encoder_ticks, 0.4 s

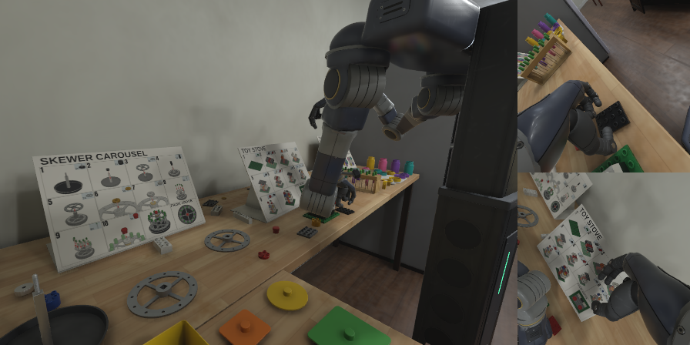R joints 36 74 -49 106 75 -97 10, 456 -96 354, 0 0 -100, 68 74 0, 38, tips 15 20 125, 24 73 126, 6 73 126, -10 40 66, -22 39 59. L joints -18 21 -34 81 32 -68 -36, 347 -156 21, 0 1 -100, -8 100 0, 25, tips 17 -19 107, 16 -75 108, 6 -44 74, -10 -40 66, -21 -39 59. Torso joints 631. Base. Camera -285 678 373, 83 -52 -21, -53 -85 2
2458,2891,1488,3258,2896,947,2167,38,15,20,125,24,73,126,6,73,126,-10,40,66,-22,39,59,1845,2289,1660,2969,2417,1277,1640,25,17,-19,107,16,-75,108,6,-44,74,-10,-40,66,-21,-39,59,631,0,0,2048

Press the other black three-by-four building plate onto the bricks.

2458,2891,1488,3259,2896,947,2167,38,15,20,125,24,73,126,6,73,126,-10,41,65,-21,39,58,1844,2282,1660,2941,2420,1306,1621,26,17,-20,106,16,-75,108,6,-44,74,-10,-40,65,-21,-39,59,631,0,0,2048
